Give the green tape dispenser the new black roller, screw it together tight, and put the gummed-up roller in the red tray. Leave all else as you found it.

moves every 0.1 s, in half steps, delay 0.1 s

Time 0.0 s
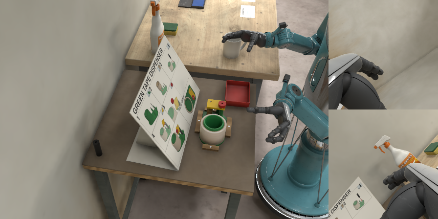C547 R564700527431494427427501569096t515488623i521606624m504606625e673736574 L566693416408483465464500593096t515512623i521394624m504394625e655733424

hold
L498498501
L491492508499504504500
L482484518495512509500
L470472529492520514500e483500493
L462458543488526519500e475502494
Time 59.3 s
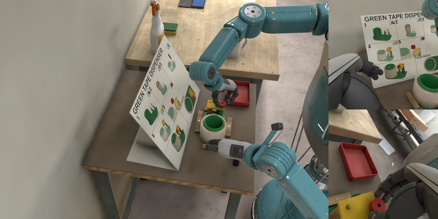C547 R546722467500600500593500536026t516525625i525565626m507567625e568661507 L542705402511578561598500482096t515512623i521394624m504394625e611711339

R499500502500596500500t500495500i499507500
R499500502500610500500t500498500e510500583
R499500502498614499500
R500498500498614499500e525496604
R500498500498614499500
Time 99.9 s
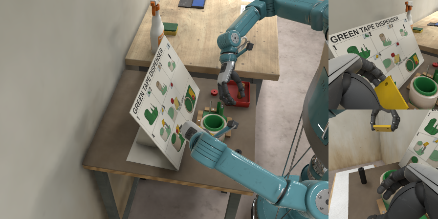C547 R559719465543571444420501440042t515518625i524576625m506575625e599673565 L522698408539581544575500434063t516494624i521416626m504416625e584681345

R503502449498530501500e479492485
R504504447498530499500e483526480
R501506442500534500500e484560470
R498508437499538502500e486588458
R495510434499542502500e484598443
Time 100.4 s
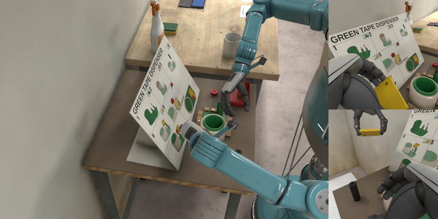C547 R559720450525571434406501465042t515518625i524576625m506575625e594682558 L522698408539581544575500434063t516494624i521416626m504416625e584681345

R495514421500550500500e473604410 Lt499483499
R495516407499558502500e467606375
R494518408498556501500e473592362
R497520422499548502500e486570373
R499524449500530500500e497544413
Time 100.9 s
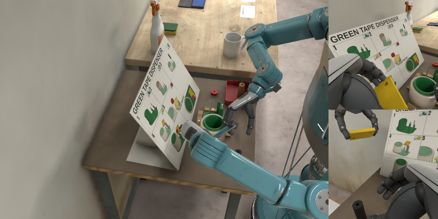C547 R556723428494570429400500509042t515518625i524576625m506575625e587706529 L522698408539581544575500434063t514494624i521416626m504415625e584681345

R500524473
R498518491502504501500
hold
hold
hold
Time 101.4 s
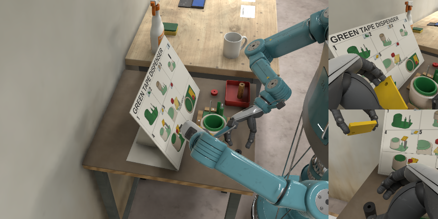C547 R556727423486571431402500519042t515518625i524576625m506575625e588709523 L522698408539581544575500434063t514493624i521416626m504415625e584682345

R500506494
R499514489
R499522483
R498526480
R497522482
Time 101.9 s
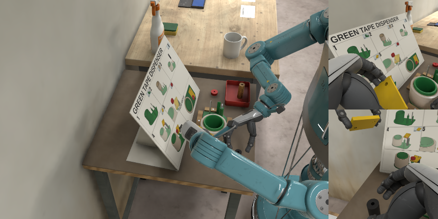C547 R555731420486571431402500519042t515518625i524576625m506575625e588711520 L522698408539581544575500434063t514493624i521416626m504415625e584682345

R498516487
hold
R499502498 Lt502483499i500510499
hold
hold
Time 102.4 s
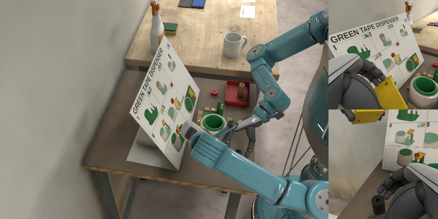C547 R555734418487571431402500519042t515518625i524576625m506575625e589712519 L522698408539581544575500434063t515494624i521416625m504415625e584682345

Rt500505500i500498500m500497500
Rt500507500i500495500m500495500
Rt500507500m500495500
Rt500506500i500495500m500495500
Rt500505500i500496500m500495500
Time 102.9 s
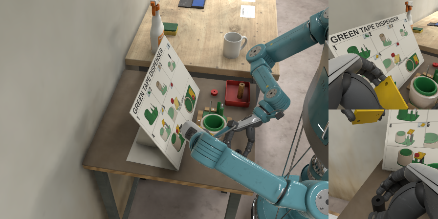C547 R555733418486571431402500519029t515526625i524570625m506569625e589712519 L522698408539581544575500434063t515494624i521416625m504415625e584682345

Rt500505500i500496500m500495500
Rt500505500i500495500m500495500
Rt500505500i500495500m500495500
Rt500501499i500495500m500499499
Rt500500499i500495500m500500499
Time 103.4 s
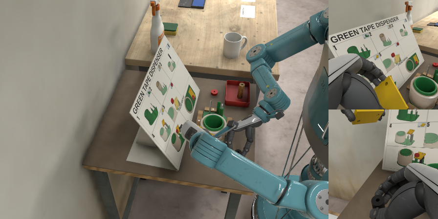C547 R555733418486571431402500519019t515530625i524564625m506564626e589712519 L522698408539581544575500434063t515494624i521416625m504415625e584682345

Rt500507498i499499499m500497499
Rt501513497i499498499m500494499
R500498500t502517496i499496499m500493498
R500490500t501515496i499494498m500492497
R500476500t501513496i499493498e489486501
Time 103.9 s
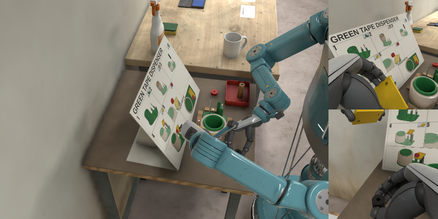C547 R555733418486571431402500519016t515533624i524564626m506564626e589712519 L522698408539581544575500434063t515494624i521416625m504415625e584682345

R499454502e482478499
R500434508e477472499
R492424527500502500500e477468514
R483424549500504500500e481464534
R475440574500506500500e493466558
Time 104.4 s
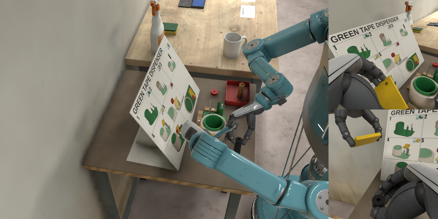C547 R553716424485571431402500521016t515533624i524564625m507564626e583704522 L522698408539581544575500434063t515494624i521416625m504415625e584682345

R470458591502508501500e506468577
R468472599502510499500e516470584
R468476599501510498500e526470587
R467478601500508500500e534468588
R467478601502508501500e538464587
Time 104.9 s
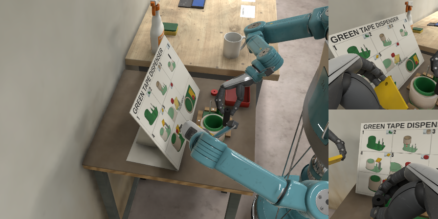C547 R545708449480571433404500528016t515533624i524564625m507564626e589696544 L522698408539581544575500434063t515494624i521416625m504415625e584681345

R467478601502510501500e541460579
R468478597502510501500
R472492586500508500500
R477506568500506500500
R488518540
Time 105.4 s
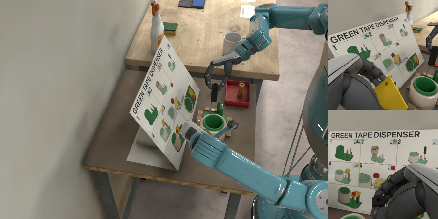C547 R537705473475572435406500535016t515533624i524564625m507564626e600688561 L522698408539581544575500434063t515494624i521416625m504415625e584682345

R495522515
R499514502
R500506500
hold
hold
R501504498506500500500
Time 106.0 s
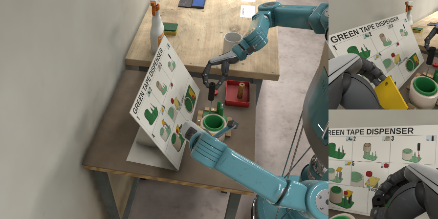C547 R536708475475572435407499536016t515533624i524564625m507564626e602689562 L522698408539581544575500434063t515494624i521416625m504415625e584681345

R501510496513500500500
R501514496511500499500
R501516498506500500500i499494498m499491496
R500518500
R500518500
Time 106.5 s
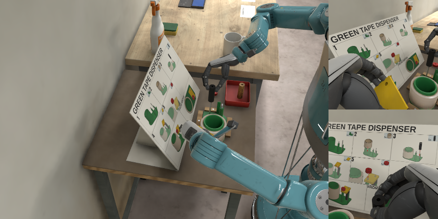C547 R537711474475576440407497535016t515533624i524563625m506563625e601690560 L522698408539581544575500434063t515494624i521416625m504415625e584681345

R500514500
R500508500
R500504500
hold
hold
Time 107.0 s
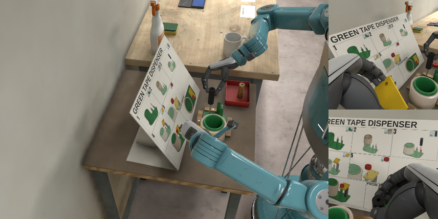C547 R537714474475576441407497535016t515532624i524563625m506563625e601691560 L522698408539581544575500434063t515494624i521416625m504415625e584681345

hold
R502510501
R502526501e506504502
R500546500
R499558502
R500564500 Lt500483499m500506499
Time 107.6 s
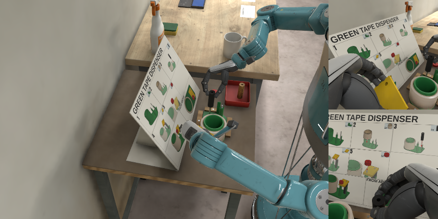C547 R537721474475576440406497535016t515532624i524563625m506563625e603694560 L522698408539581544575500434063t515494624i521416625m504415625e584681345

R500560500498500499500
R500544500
R500526500
R500510500
hold
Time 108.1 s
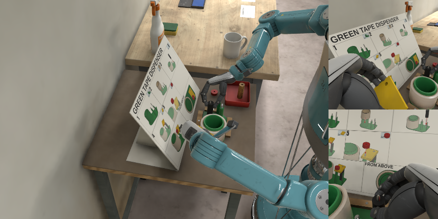C547 R537732475475576440406498535016t515532624i524563625m506563625e606698559 L522698408539581544575500434063t515494624i521416625m504415625e584681345

hold
Rt500506498i500497499m500496498 L502502509498498501500
Rt499500500i500499500m500499500 L506504521495496503500
R503492505t500499500i500501500m500501500 L513510540490492505500
R507480512t500499500i500502500m500502500 L519514556487488509500
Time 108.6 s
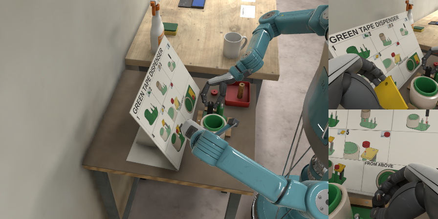C547 R537732475475576440407498535018t515531625i524564625m506564625e606698560 L523699411537583543577499436063t515494624i521416625m504415625e584682345

R510462528503492503500t500498500i500502500m500502500 L524518574482482511500
R514452542509482505500t500498500i500502500m500503500e520438546 L530520588479480513500
R513464548519466506500t500491500i500508500m500508500 L531520597478478512500
R509486547529452507500t500490500i500509500m500508500 L531522597478478512500
R506504544531444507500i500505500 L530522595477478514500
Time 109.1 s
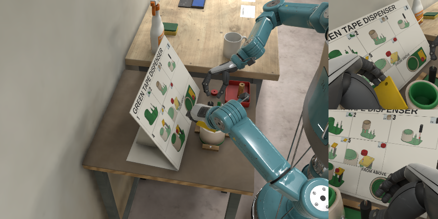C547 R540724484483581444402491518031t515525625i524571625m506570625e611684570 L529705432521592532587497450063t515494624i521416625m504415625e581682351

R505512539531442509500 L530522595477478514500
R504514537530442511500 L529522597477478514500
R504516535533442510500 L529522597477478514500
R504518535533442510500 L529522597477478514500e473484615
R507518533533440510500 L528524592478478512500
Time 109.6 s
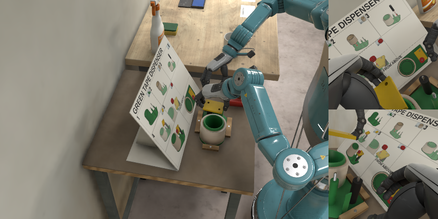C547 R542728495499594466408486463040t515519625i524574625m506574625e613675573 L536711457505599514595500468063t515494624i521416625m504415625e573681376

R507518533533440510500 L523530576480482511500
R509520532533442510500 L517536553487488509500
R508526530531444509500 L508534528493494504500
R506532527529450509500 L503526509
R503532518517468505500 L501514502
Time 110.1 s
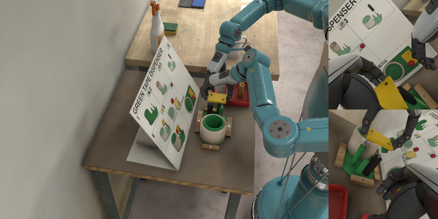C547 R544734504501600494440496420040t515519625i524574625m506574625e610674572 L540719471497600500598503480063t515494624i521416625m504415625e573681393

R502528507508486502500
R501516502 L500500500
hold
R500500500
hold
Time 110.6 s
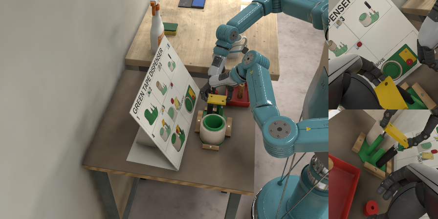C547 R544739506500600500449500414040t515519625i524574625m506574625e609675571 L541720471497600501598503480063t515494624i521416625m504415625e573682393

hold
R500508500 L501506498502500501500
R500514500 L501514498504500499500
R501520498 L500518500504500499500
R501522498 L500518500
R500520500 L500518500
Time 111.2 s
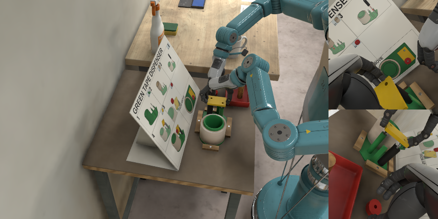C547 R544742506500600500449500414040t515519625i524574625m506574625e609677571 L541724471497600503598503480063t515494624i521416625m504415625e574684391

R500516500 L500518500
L500516500
L500514500
hold
hold
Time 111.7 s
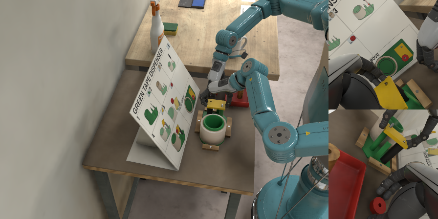C547 R544744506500600500449500414040t515519625i524574625m506574625e609677570 L541727471497600503598503480063t515494624i521416625m504415625e574686391

hold
Rt500507500i500495500m500495500 Lt501492500i500505500m500503500
R498502501 Lt500501500i500501500m500501500
Rt500506500i499495500m500495500 Li500499500m500499500
Rt500506500i499495500m500495500 Lt500501500i500498500m500498500
Rt500505500i500495500m500495500 Lt500501500i500498500m500498500
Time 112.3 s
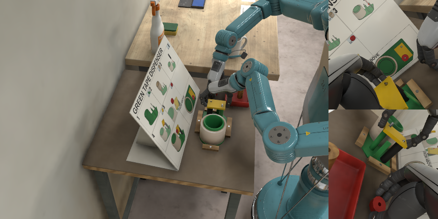C547 R544745506500600500449500414028t515526625i524569625m506569625e609678570 L541727471497600503598503480066t515496624i521415625m504415625e574686391

Rt500503500i500498500m500495500 Lt500502500i500497500m500497500
Rt500504498i500498499m500499499 Lt500508500i500491500m500491500
Rt501512496i499495498m500496498 Lt500507500i500491500m500491500
Rt502519494i499492498m500493497 Lt500504500
hold
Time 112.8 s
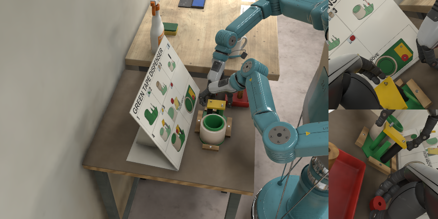C547 R544745506500600500449500414022t515529624i524566625m506566625e609678570 L541727471497600503598503480083t515503624i521405625m504405625e574686391

Ri499491498m500492497
Ri498490497
Rt501516495
hold
Rt501517495
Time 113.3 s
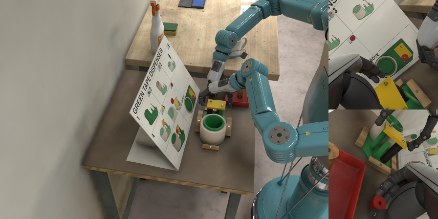C547 R544745506500600500449500414021t516530624i524566625m506566625e609678570 L541727471497600503598503480084t515503624i521404625m504404625e574686391

Rt501518495m500492497
Ri499490497 L500494500
Rt501518494 L500484500
R500494500 L499466496e493478496
R500484500 L500446492502500501500e490468491
R501464498500498500500 L499440468509500498500
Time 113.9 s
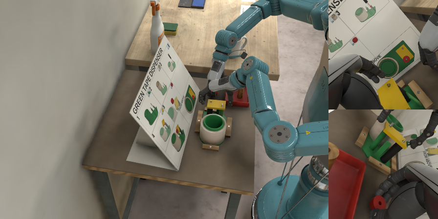C547 R544744506500600500449500414021t515530624i524566625m507566625e609677570 L541722470497600503598503480084t515503624i521404625m504404625e573682390

R502442494500492500500 L501450434518500495500
R500432485500476500500 L500466402523500492500
R501438477500454500500e469484486 L502478390527500494500
R500454471501440498500 L503484388528500492500e540518362
R502472467501436498500 L503486388528500492500e556512364
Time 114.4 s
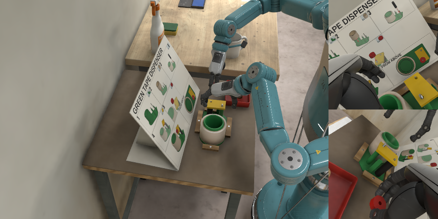C547 R544729503500600500470500404021t515530624i524566625m507566625e604673568 L541712450501598522598503481084t515503624i521404625m504404625e577685361

R502482467500434500500 L503486388528500492500e569504370
R502486467500434500500 L503488386528500492500
R502488467500434500500 L503486388528500492500
R502488467500434500500 L503486388530500492500
R502488467502434501500 L502488396527500494500
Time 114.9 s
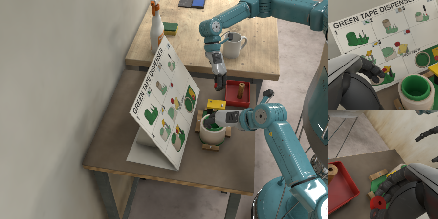C547 R544725494500600499530499405021t515530624i524566625m507566625e589675556 L542707421508588546598501481084t515503624i521404625m504404625e599685329

R502488467502434501500 L501490408523500494500
R502488467502434501500 L500492431516500494500
R502488467501436498500e454488432 L499494454512500495500
R502488467501436498500e458484431 L499498477507500498500
R502486467500434500500t502518494m499491496 L501500490
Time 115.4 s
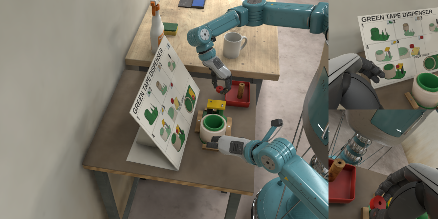C547 R545721485500600500579499439021t515530624i524566625m507566625e577673539 L543705403511579560598500481084t515503624i521404625m504404625e613681319

R502486467502434501500 L501500498
R502488467502434501500e471470429
R502488467500434500500e475450432
R502486467500434500500e482442434
R502486467500436500500e487446433
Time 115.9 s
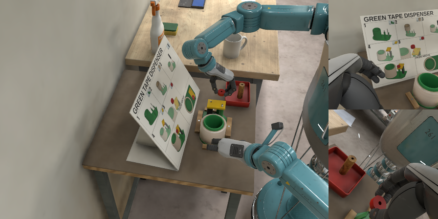C547 R545718477501600500600499495021t516530624i524566625m506565624e569664520 L543705402511579560598500481084t515503624i521404625m504404625e613681319

R502486467499436502500e491448434
R501492469499436502500e495464440
R503496470500436500500e498480445
R503506476502450501500
R500518485502472501500
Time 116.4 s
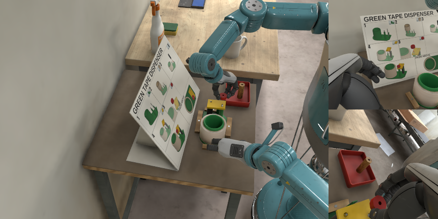C547 R546716468500600500586500551021t516530624i524566625m506565624e568656505 L543705402511579560598500481084t515503624i521404625m504404625e613681319

R499520496500490500500
hold
hold
hold
R501506498
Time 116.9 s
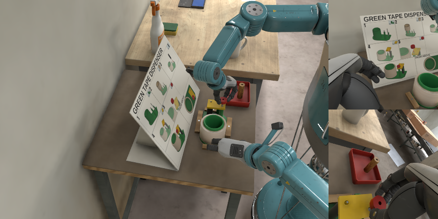C547 R546719467500600500582500558021t516530624i524566625m506565624e568657504 L543705402511579560598500481084t515503624i521404625m504404625e613681319

R499512498
R499516498
R499516498
R500512500
R500508500
